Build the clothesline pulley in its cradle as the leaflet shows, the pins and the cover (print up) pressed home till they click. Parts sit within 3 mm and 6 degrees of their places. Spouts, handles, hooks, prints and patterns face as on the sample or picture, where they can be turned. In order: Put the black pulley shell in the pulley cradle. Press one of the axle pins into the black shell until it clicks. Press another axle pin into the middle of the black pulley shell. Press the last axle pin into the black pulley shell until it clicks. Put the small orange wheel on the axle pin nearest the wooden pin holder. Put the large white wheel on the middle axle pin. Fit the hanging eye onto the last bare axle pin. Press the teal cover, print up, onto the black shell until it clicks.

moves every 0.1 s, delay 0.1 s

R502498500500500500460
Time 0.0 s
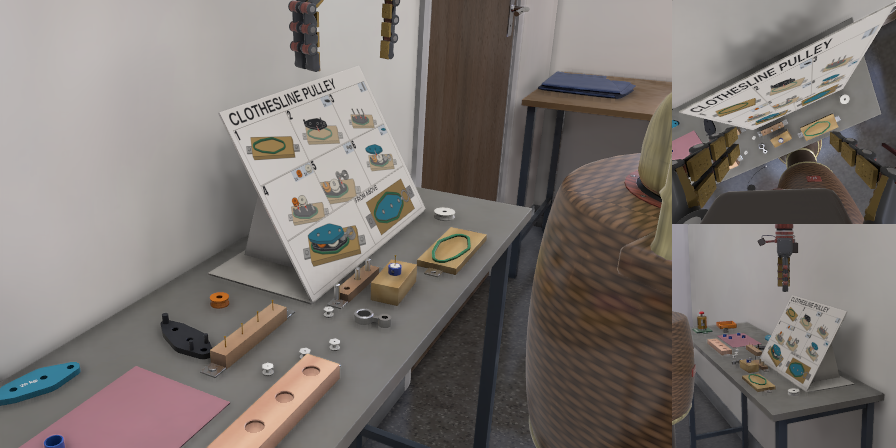C523 R506546507499600501579500561132e575419452

R500500497500500500460
R497502493500500500460
R493507485
R488511476
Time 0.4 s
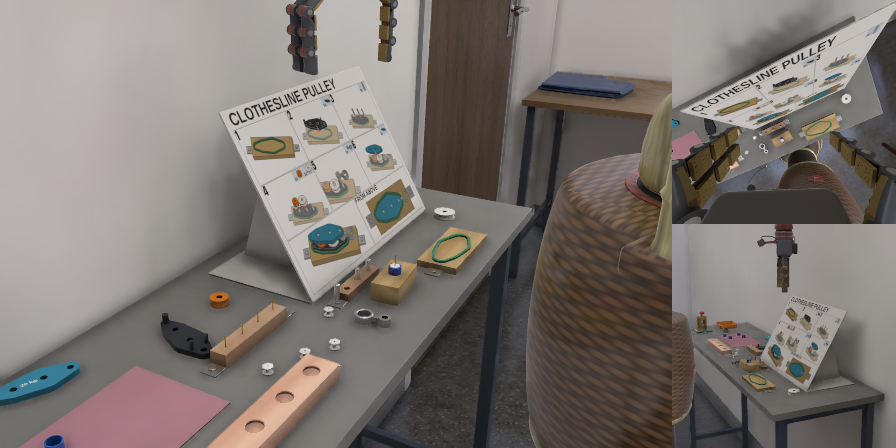C523 R505547505500600501579500561129e574420452

R483517468500499500460
R478520463500498501460
R477523461500498501460
R476523461500498501460
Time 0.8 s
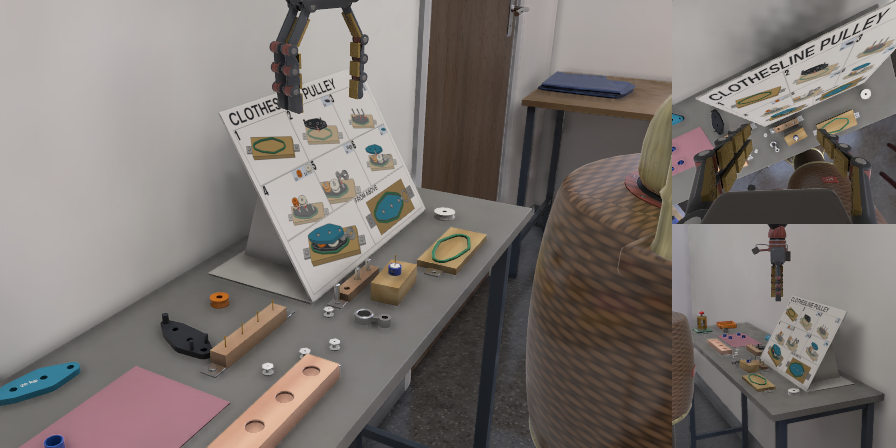C523 R496555491500600501578499562097e569422450

R475523461499498501465
R475524462499498500500
R475525463499498501500
R474525463499498501500
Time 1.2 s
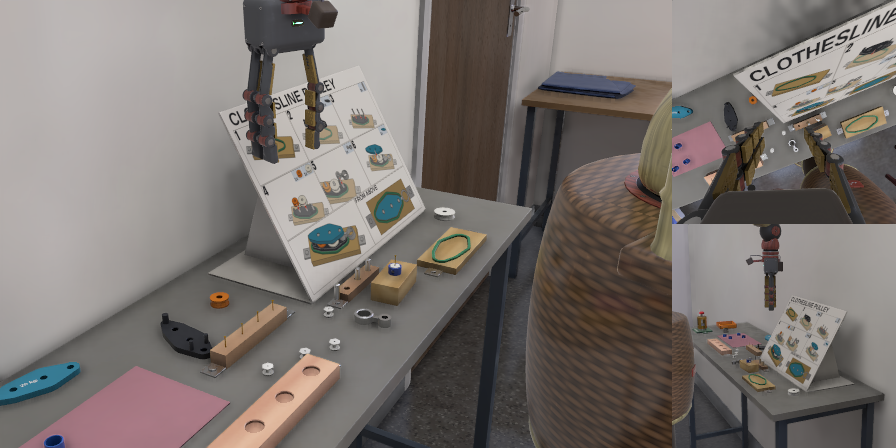C523 R484566475501600501576499565060e558426447

R474526464499498501500
R473527465500498501500
R473529467500498501500
R473530469499498501500
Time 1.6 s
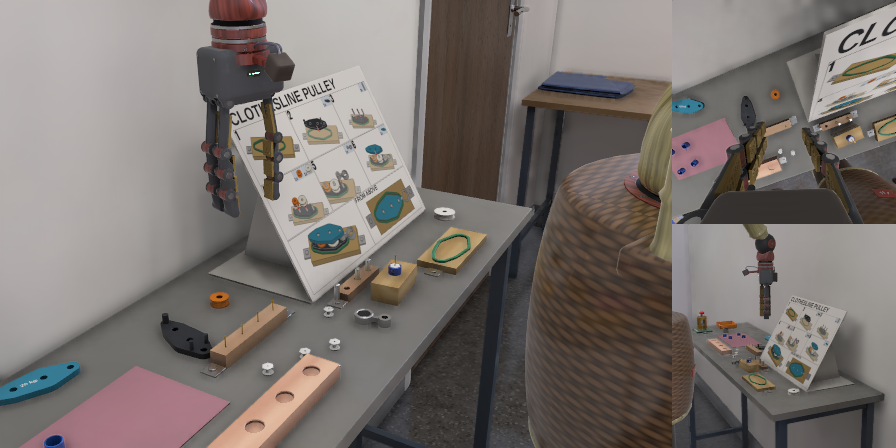C523 R472579459501600501575499567057e546434443

R473532472499498501500
R473534474499498501500
R476535478499498501500
R481535484
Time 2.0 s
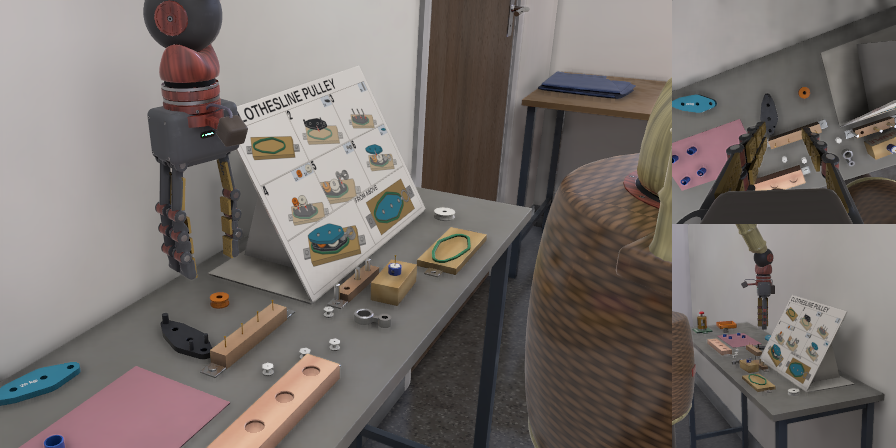C523 R460594447501600500573499569057e531445438

R488531490
R494526495
R498518498
R501511499
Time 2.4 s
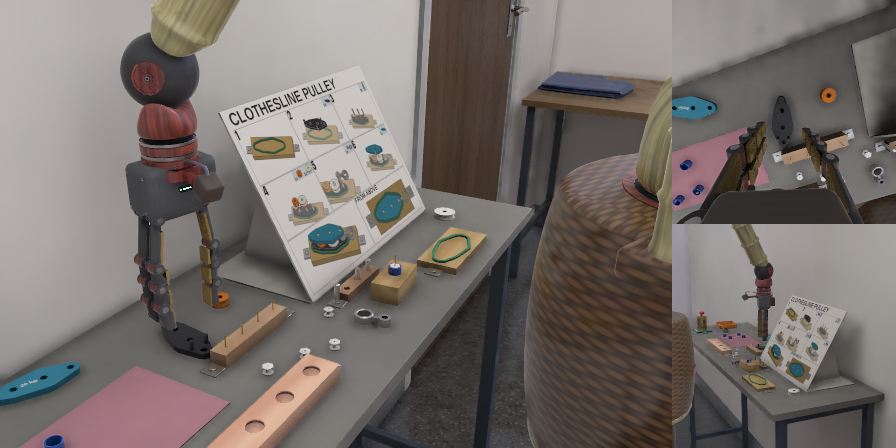C523 R455607443501600500572499569057e522456436

R501505500500499501500
hold
hold
hold
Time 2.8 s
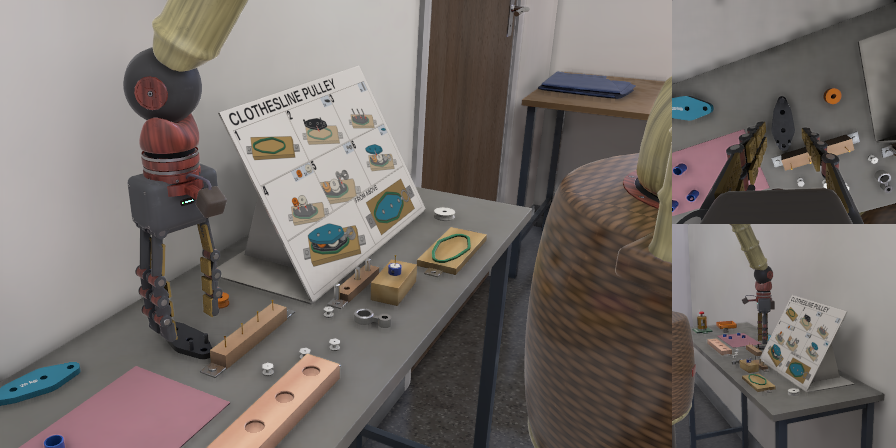C523 R455610443500600500572500570057e520458436

hold
hold
R502496500
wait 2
R502498500
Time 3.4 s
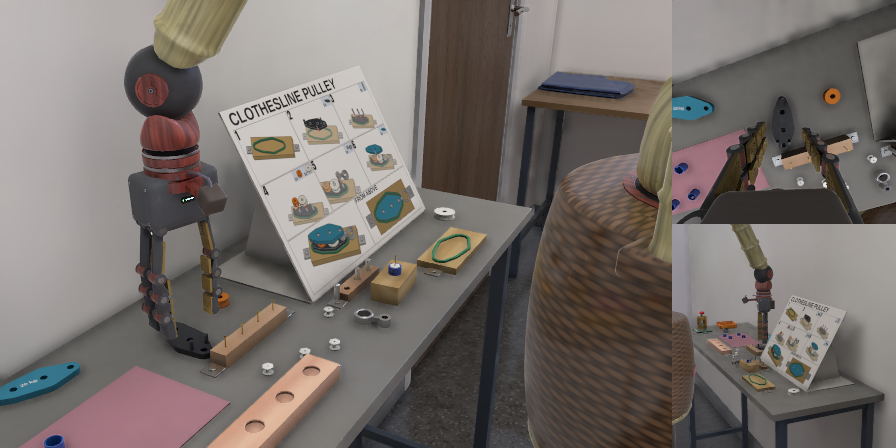C523 R455609443500600500572500570057e521458437

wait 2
R501501499
R502504498500501500500
R502507498
R502507498
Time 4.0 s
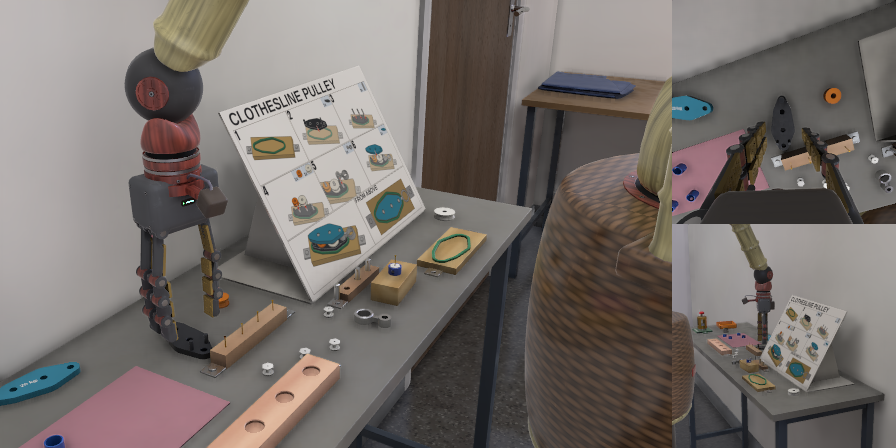C523 R455610443500600500572500569057e520459436

R502508498
R502508499
R501507500
R501504500
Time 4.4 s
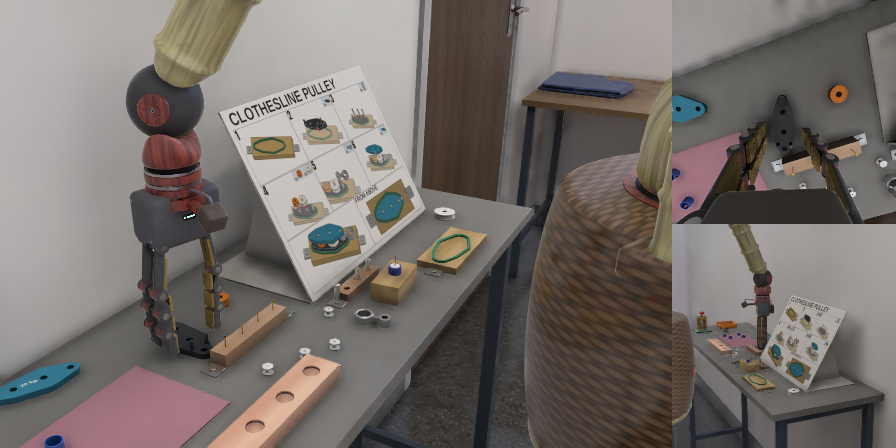C523 R455614442500600500572500569057e519461436

R501502500
hold
R502499500
hold
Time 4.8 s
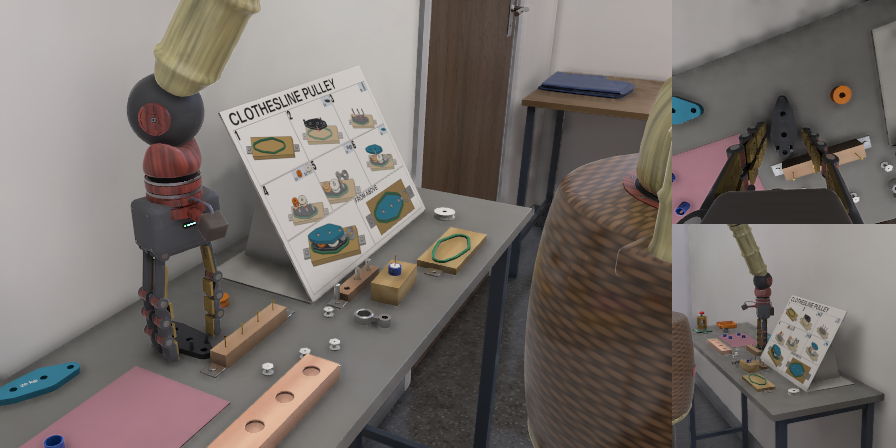C523 R455616442500600500572500569057e518463436

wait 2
R501500500
R501501500
R501501500
hold
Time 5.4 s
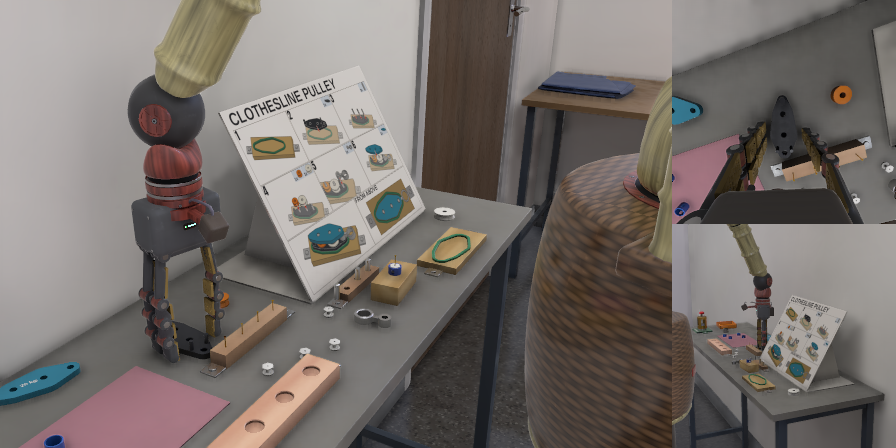C523 R455617442500600500572500569057e518463436

hold
R501498500501500500481
R501496500
hold
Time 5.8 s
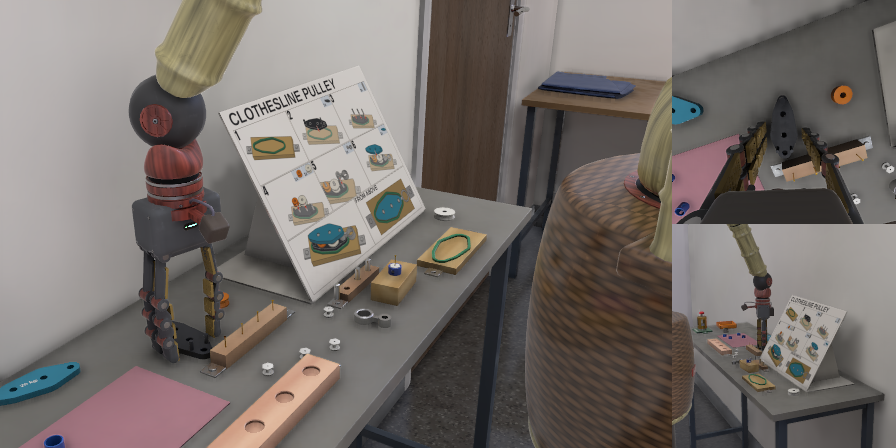C523 R455617442500600500572500569057e518463436

R501496500
hold
hold
hold
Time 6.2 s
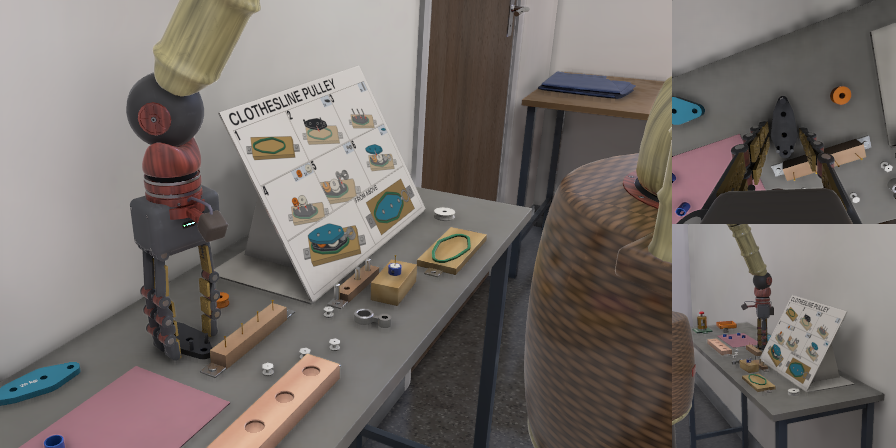C523 R455616442500600501572500569045e518463436

hold
R501492500
R502485500500500500496
R505473500
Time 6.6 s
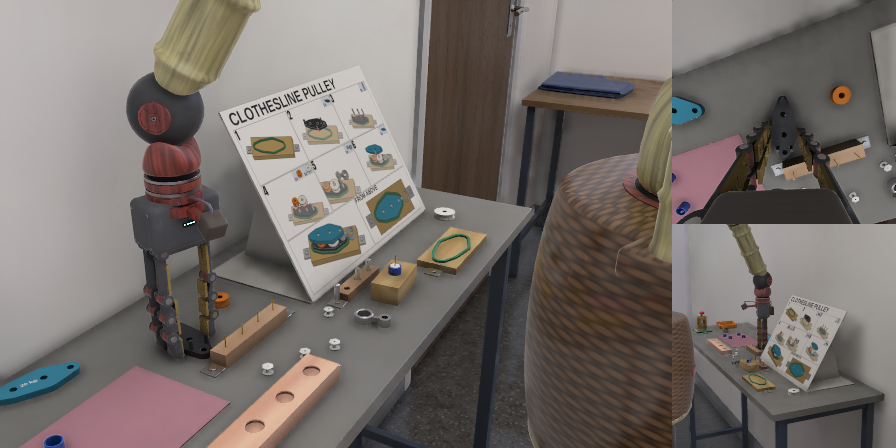C523 R455615442500600501572500569042e518462436

R511465501500499500500
R520463504500495500500
R532467506499490500500
R545474510499482499500
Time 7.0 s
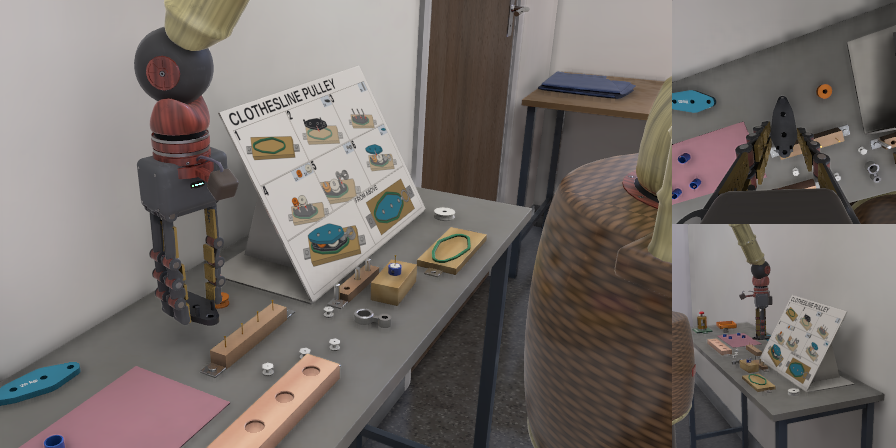C523 R459603443499600501570500572042e526452436

R554479514500475499500
R559487518500471499500
R561492522500469499500
R561496526500469499500
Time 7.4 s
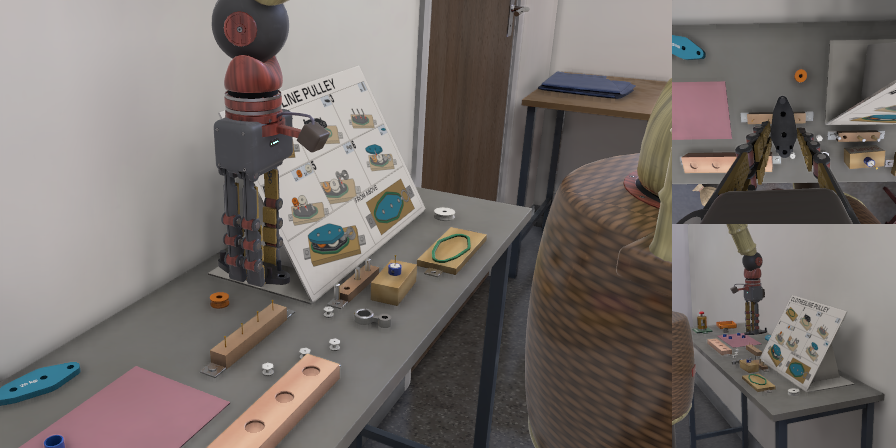C523 R481594449499600500542501591042e541439439

R558498529500469499500
R556499532501469499500
R555499535501469499500
R553499538500469499500
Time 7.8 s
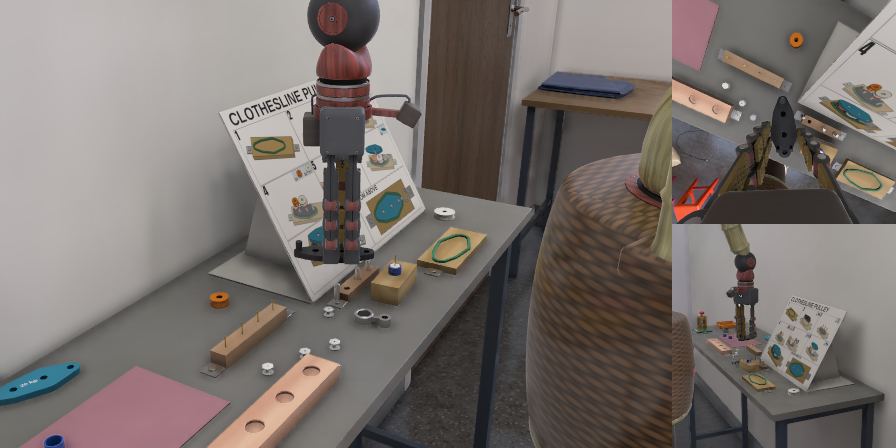C523 R506593461499600499497501600042e555433445

R550499541500469500500
R547499545501469500500
R544500547502469499500
R541502548501470499500
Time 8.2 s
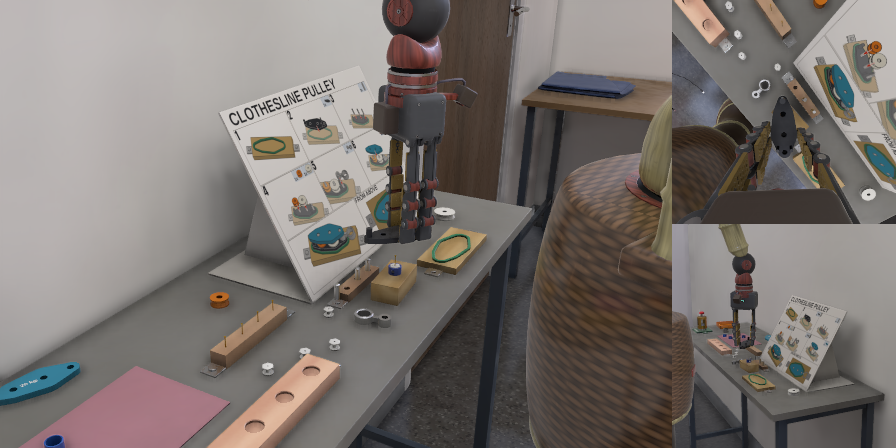C523 R527593479498600499452500588042e566430454

R537505549501471499500
R531508546501475499500
R525512540501481499500
R519516532501487500500
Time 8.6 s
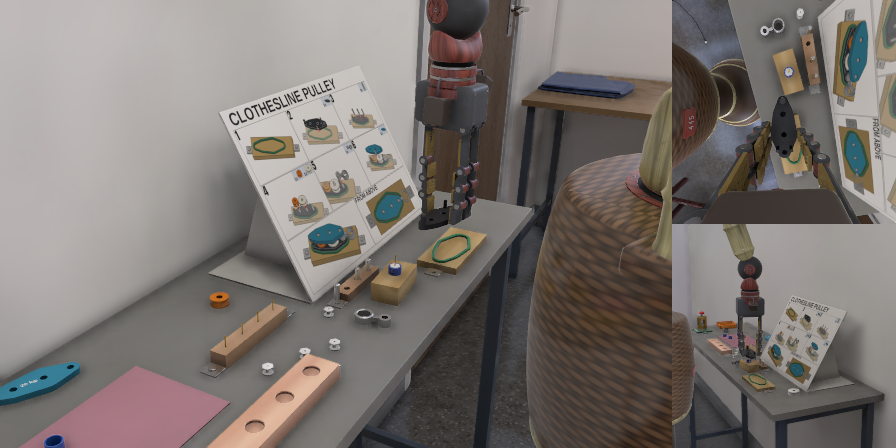C523 R543596499499600499421500561042e572432466

R514519524502492500500
R509521515
R505522508501499500500
R502517503
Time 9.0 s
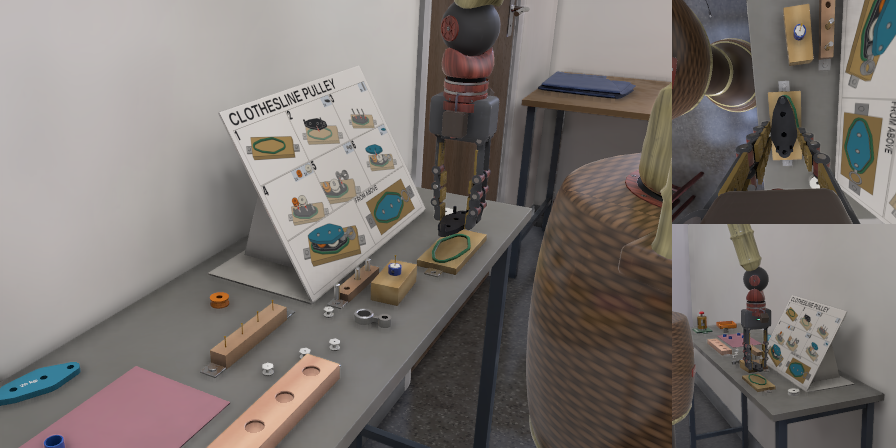C523 R549604510500600499413500550042e572438476

R501511501
hold
hold
R500498500
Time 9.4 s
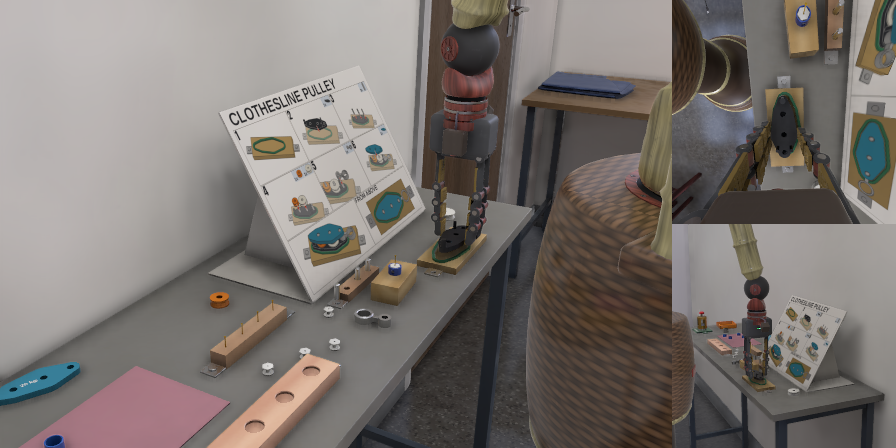C523 R550610510500600500413500549042e570443480

hold
hold
hold
R501499500
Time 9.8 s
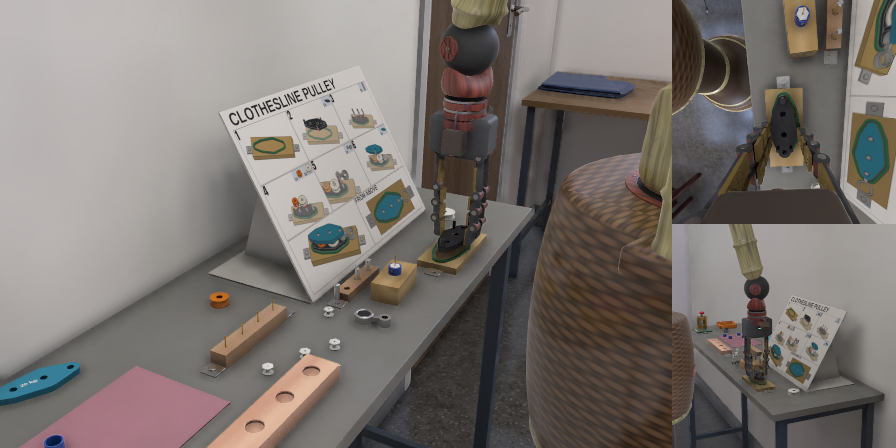C523 R549610511500600500413500549042e570443480

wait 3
R500502500500499500500
R499505500
R500505500
R500503500
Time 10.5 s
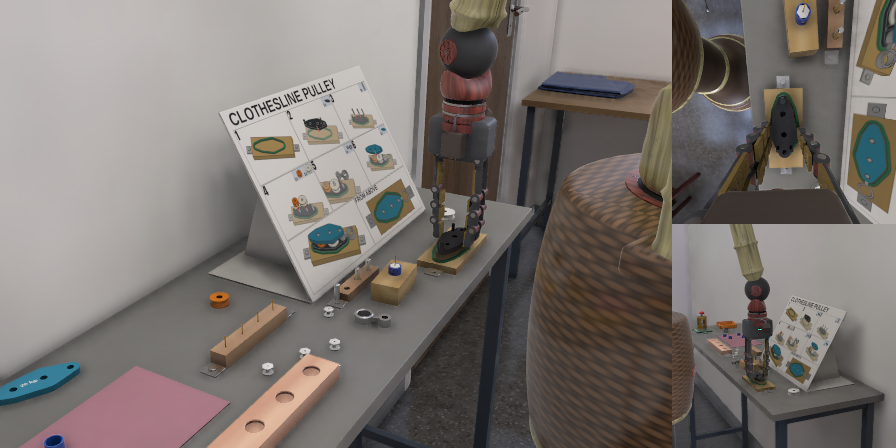C523 R549611511500600500413500549042e569444481

hold
hold
hold
hold
hold
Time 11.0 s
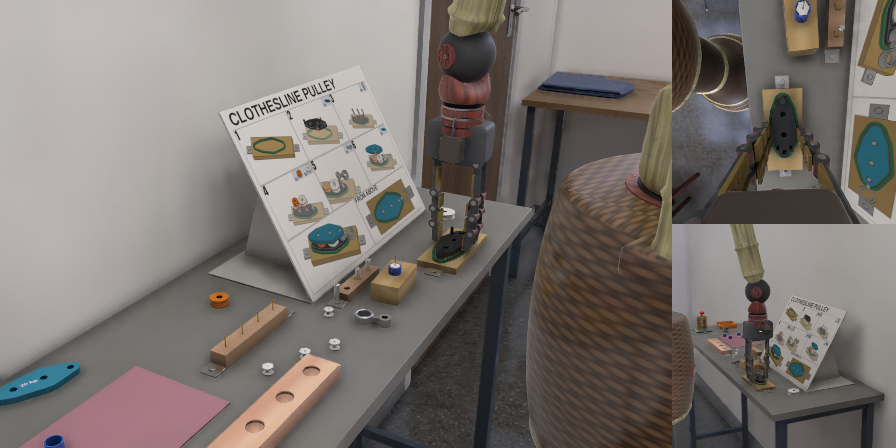C523 R549612511500600500413500549042e568445482

R501500500
R502501500
R502502500
R501501500
hold
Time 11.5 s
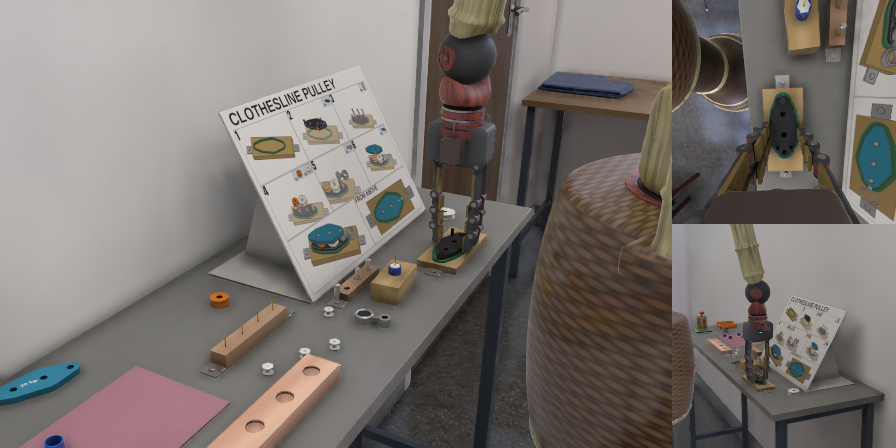C523 R549613511500600500413500549042e568446482

R501501500
hold
hold
R500499500500500499513
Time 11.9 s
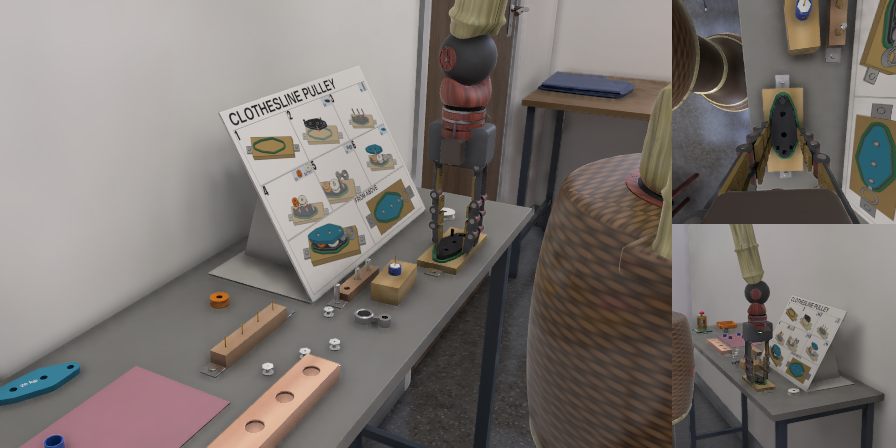C523 R549613511499600500413499549042e568446482

R500497500
hold
R501497500
hold
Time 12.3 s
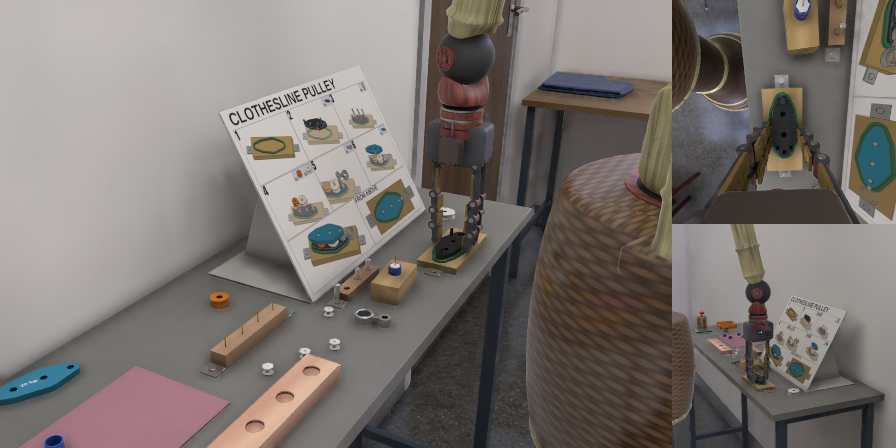C523 R549613511500600500413500549043e568445482

hold
R501498499
hold
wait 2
R501494500
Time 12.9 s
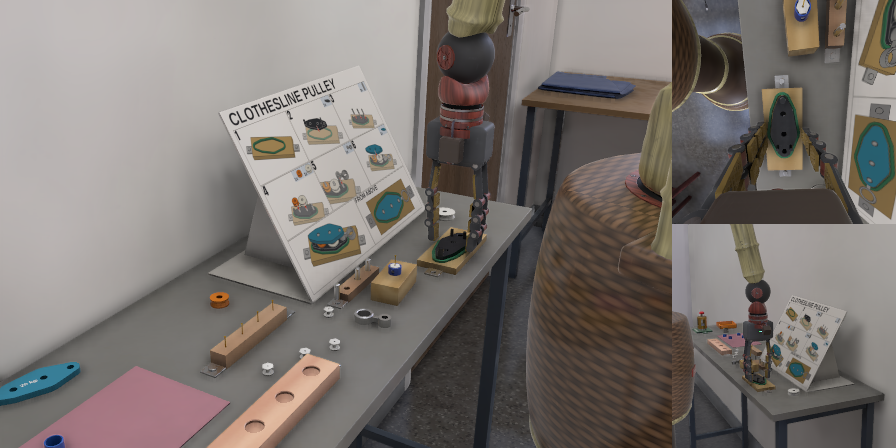C523 R549613511500600500413500549055e568445482

R501487500
R500475499
R498466496500500500468
R492459493
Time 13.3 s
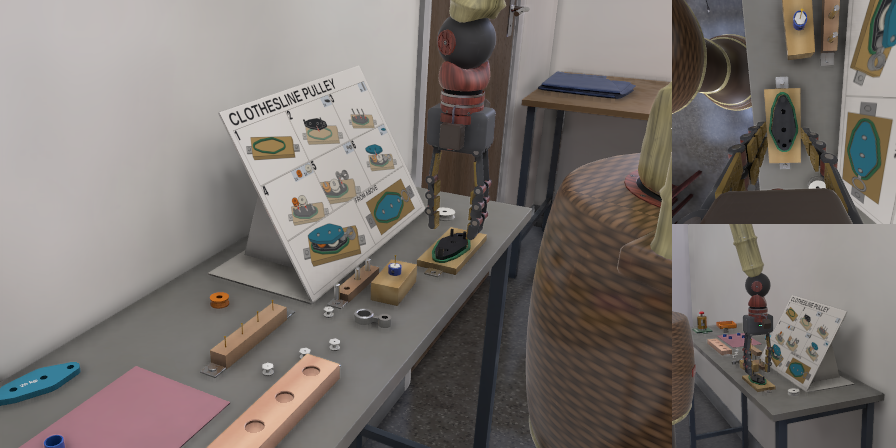C523 R548605511500600500413500549055e570441479

R486458489
R478464483
R471472478
R466481473
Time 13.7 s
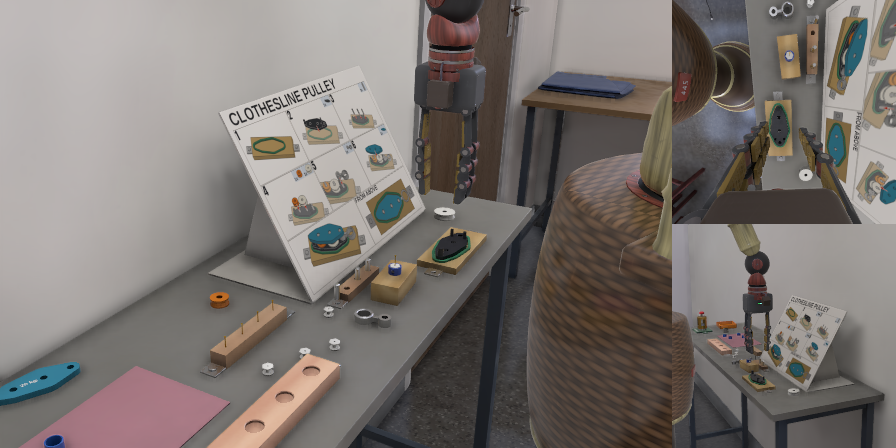C523 R541589505500600501413500549044e574430466

R462489469
R460497468
R461503469
R466510472
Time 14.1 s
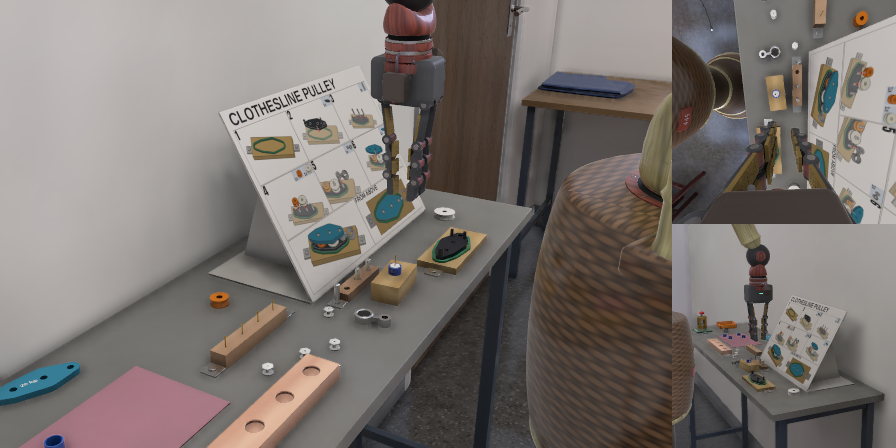C523 R524586492501600501413500549023e569428457

R471515476
R478521480
R482525485
R488530489
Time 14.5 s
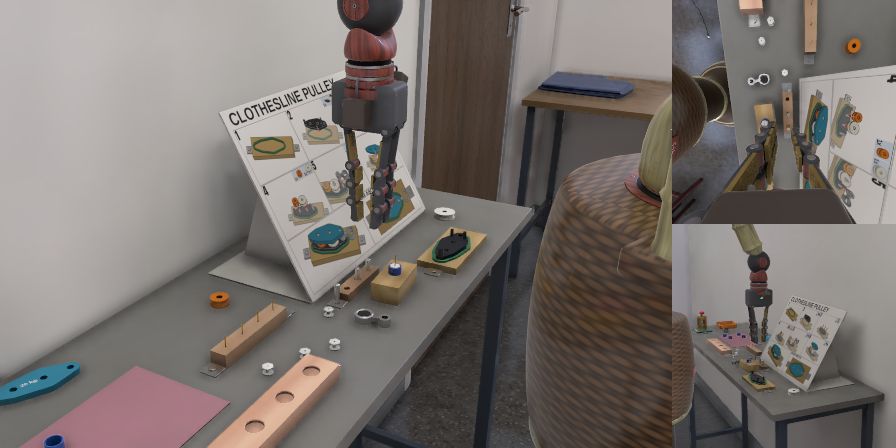C523 R512593482501600500413501549023e558433456

R492533493
R497530496
R500524498
R501516499
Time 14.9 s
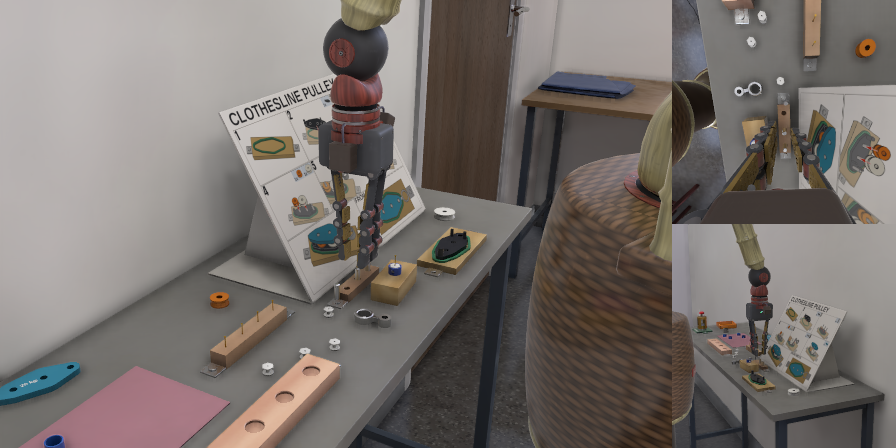C523 R508607480501600500413501549023e548442459

R502509499
hold
R502500500
hold
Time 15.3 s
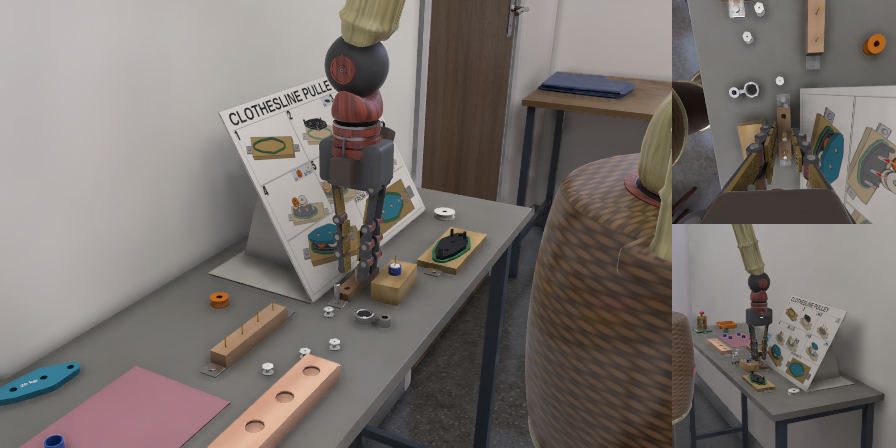C523 R508611480500600500413500549023e545446460

hold
R501498500500500500477
R501498500500501500500
hold
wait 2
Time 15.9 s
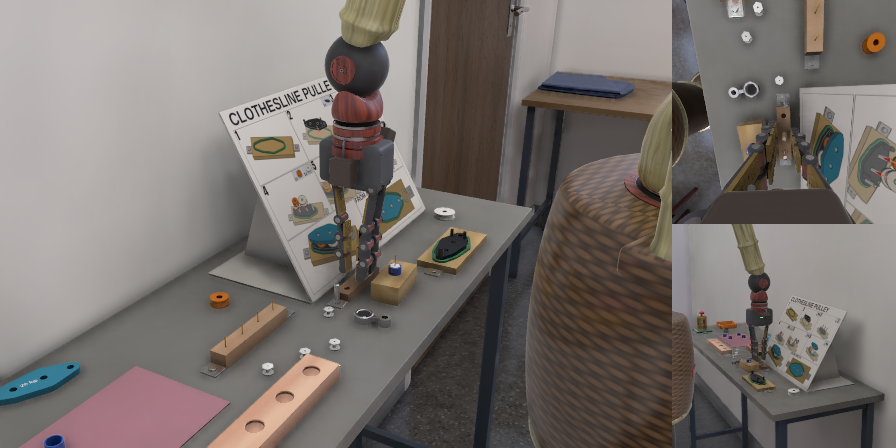C523 R508611480500600500413500549017e545446460

hold
hold
hold
R501494500
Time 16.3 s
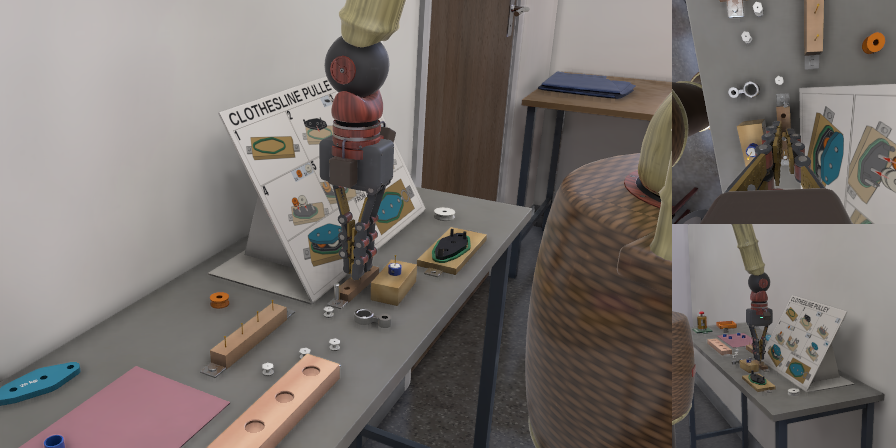C523 R508611480500600500413500549006e545446460

R502488500
R503480503
R505477508
R509478518
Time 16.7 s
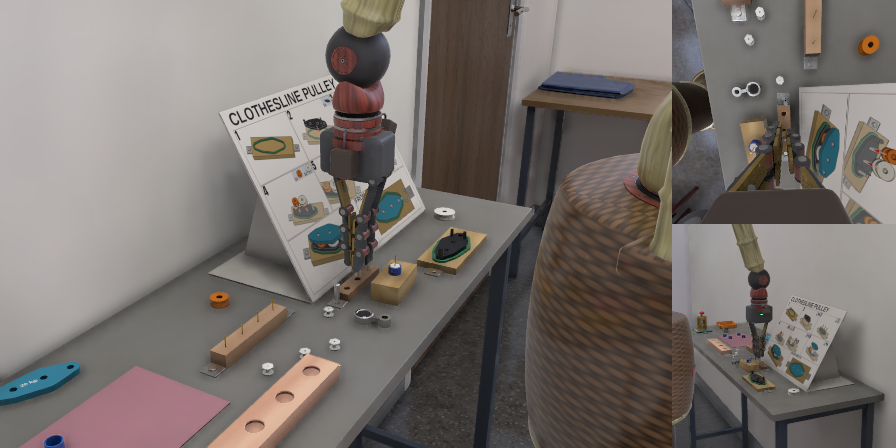C523 R509607480500600500413500549006e548443459

R515483528
R522490536
R529495540
R534497540
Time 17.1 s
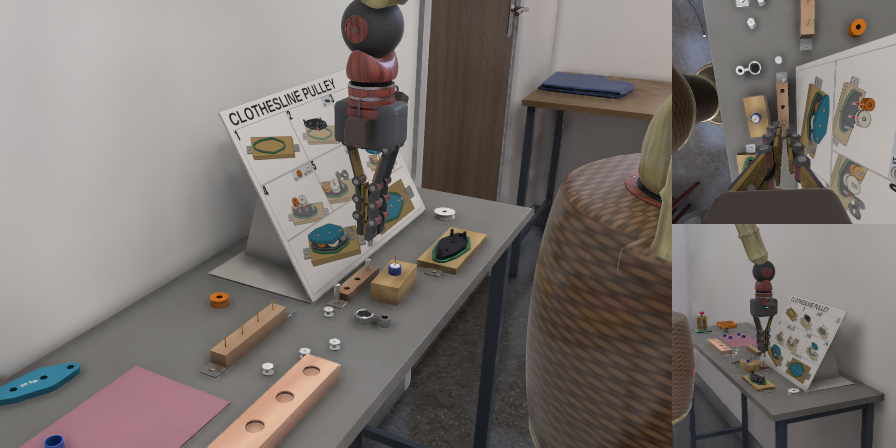C523 R515600491500600499413500549006e555439463

R538498536
R541498531
R544499527
R543500522
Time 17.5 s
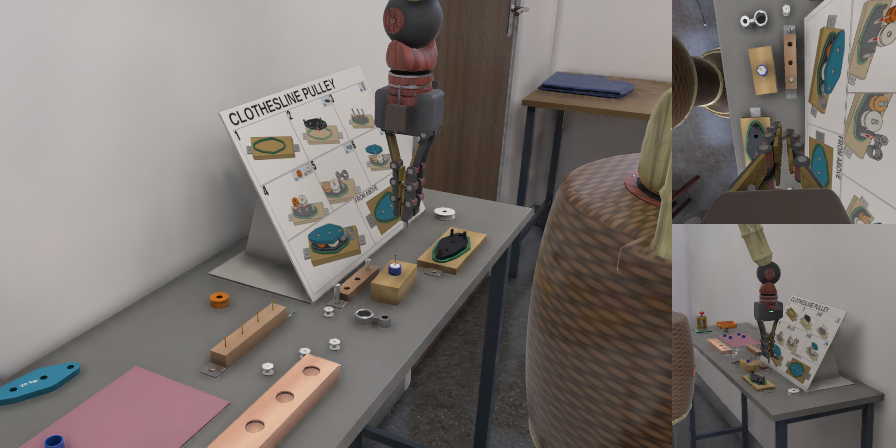C523 R530599507500600499413500549006e564438472

R540502517
R534504511
R527506507
R517509504
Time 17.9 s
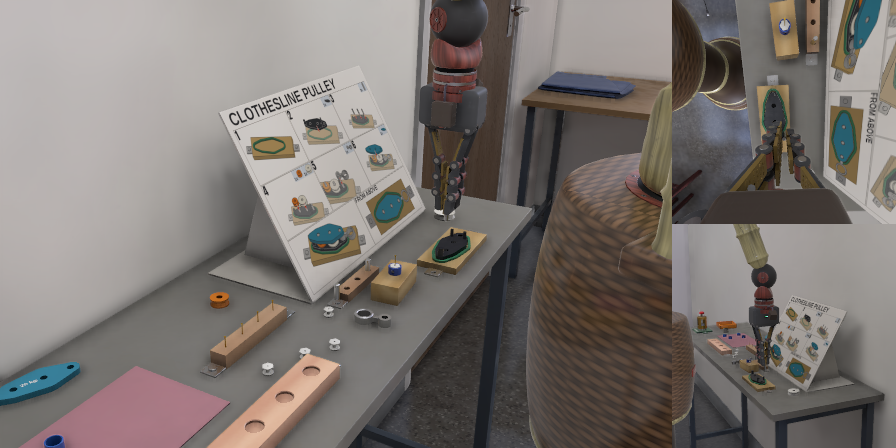C523 R547601515500600500413500550006e572438477

R509511501500500500500
R504510500
R502507500
R501503499
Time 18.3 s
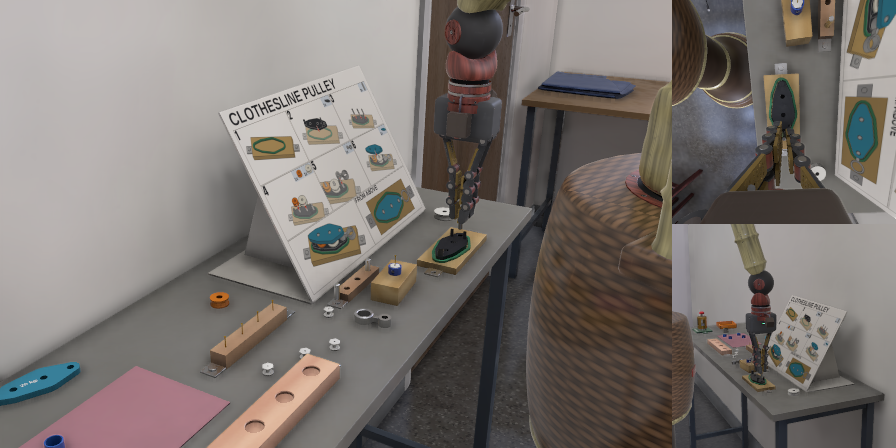C523 R552605517500600500413500550006e573440481

hold
hold
hold
R501500500
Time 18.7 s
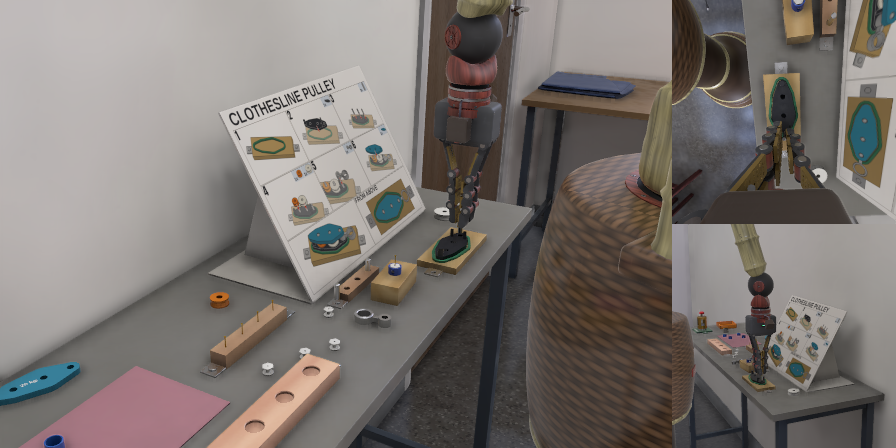C523 R552606516500600500413500549006e573441481

R501501500
R501502500
R501502499
R501502499
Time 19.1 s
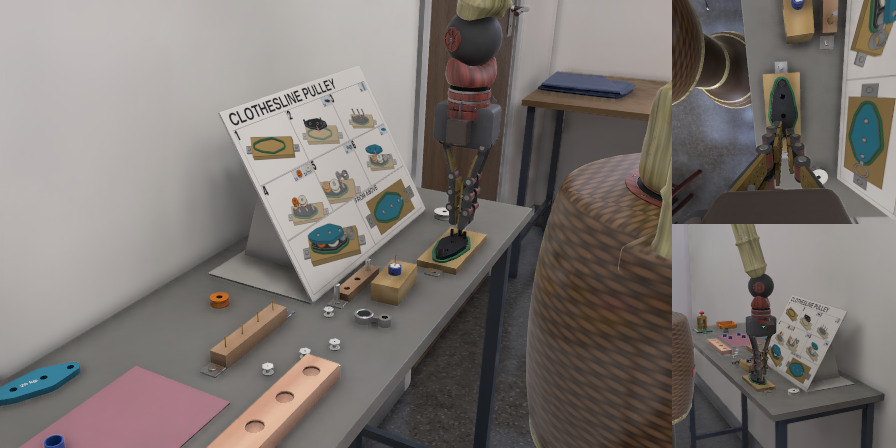C523 R552608517500600500413500549006e572442482

R501502499
hold
R500499500
hold
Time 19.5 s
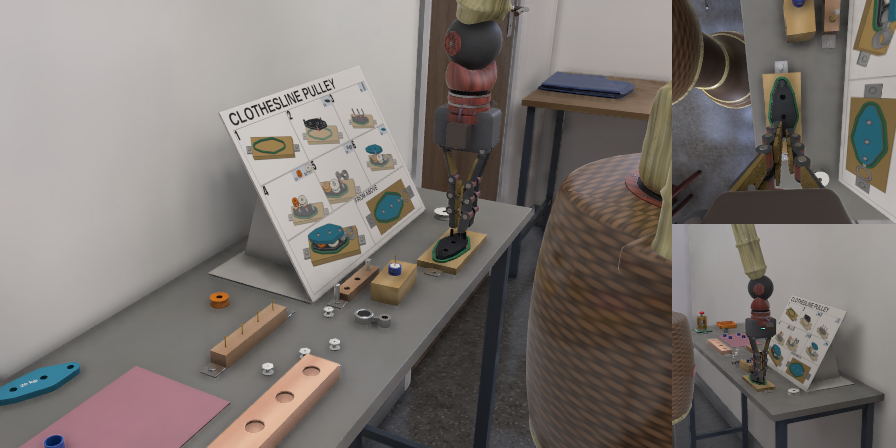C523 R552609516500600500413500549006e572443483

hold
R501501499
R502504499
R502505499
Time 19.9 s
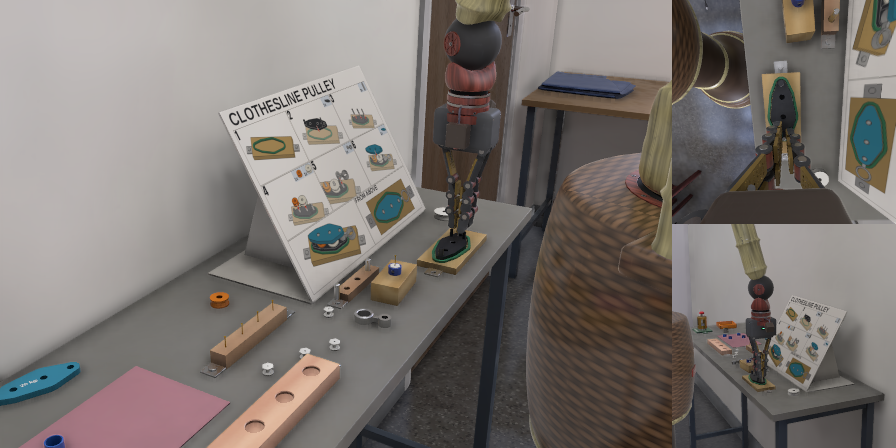C523 R552609516500600500413500549005e572443483

R502506499
R502507499
hold
hold
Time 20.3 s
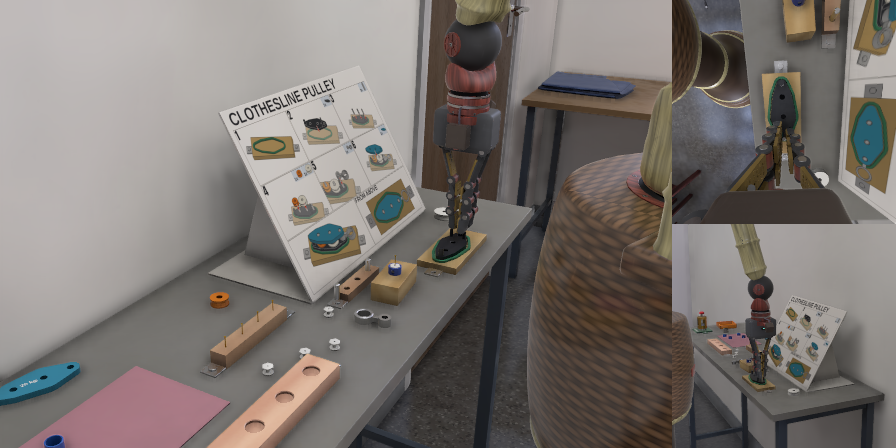C523 R552609516500600500413500549005e572443483

R501502499500500500512
R501498500
R501497500
hold
hold
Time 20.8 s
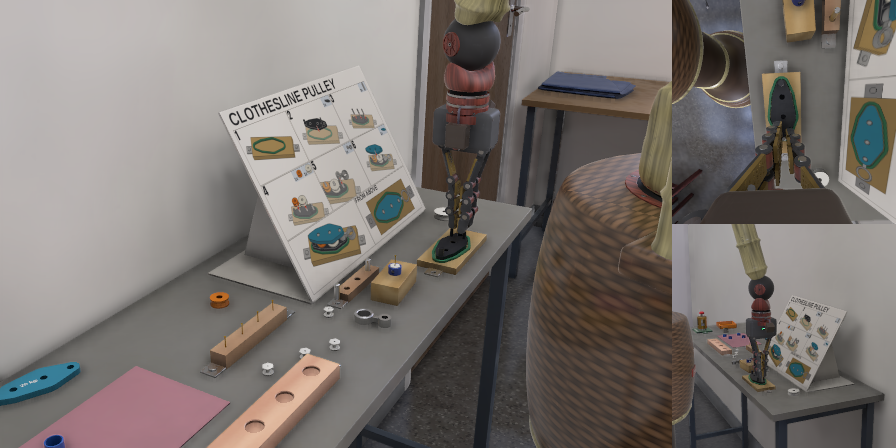C523 R552609517500600500413500549008e572443483

hold
hold
hold
R501494499
R500489499
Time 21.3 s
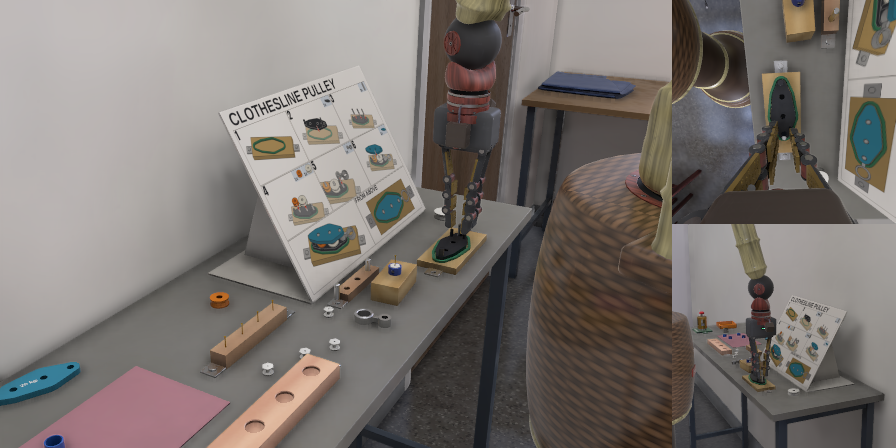C523 R552609517500600500413500549018e572443483

R495487499
R487489497
R474491494
R463494490
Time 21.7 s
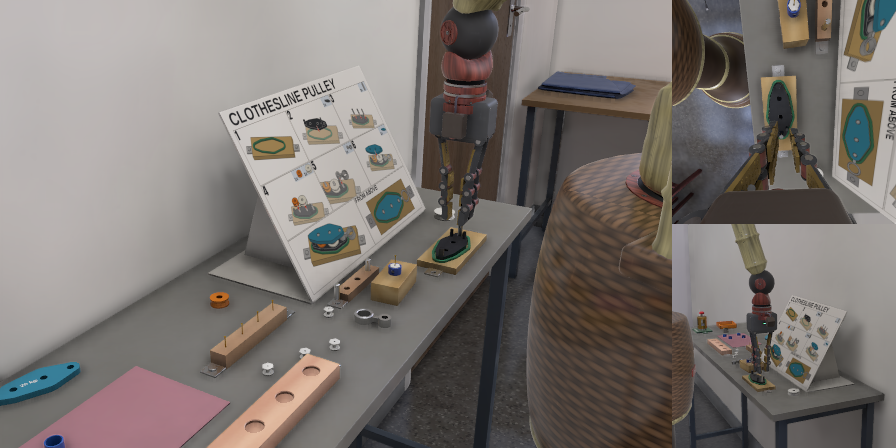C523 R549604516500600500413500550018e572440480

R455497484
R453498477
R456499469
R461499464
